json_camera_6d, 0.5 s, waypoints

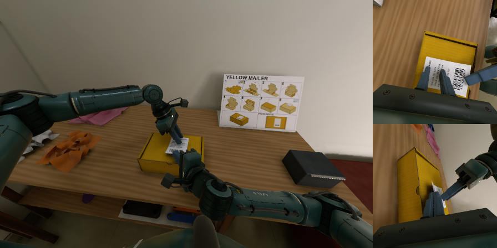R -37 111 448, -48 -26 84, 5 -96 -27, 0. L -30 60 517, 41 77 50, -13 59 -80, 24. Base. Camera 457, 0 -80 -59
{"right": {"position": [-0.037, 0.111, 0.448], "rotation": [-0.876, 0.090, -0.473, 0.046, -0.962, -0.268], "gripper": 0.000}, "left": {"position": [-0.030, 0.060, 0.517], "rotation": [0.903, -0.259, -0.343, -0.134, 0.588, -0.797], "gripper": 0.024}, "base": [0.000, 0.000, 0.000]}

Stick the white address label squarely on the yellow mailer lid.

{"right": {"position": [-0.037, 0.111, 0.448], "rotation": [-0.876, 0.086, -0.474, 0.046, -0.965, -0.260], "gripper": 0.012}, "left": {"position": [-0.028, 0.069, 0.524], "rotation": [0.902, -0.261, -0.345, -0.135, 0.587, -0.798], "gripper": 0.024}, "base": [0.000, 0.000, 0.000]}
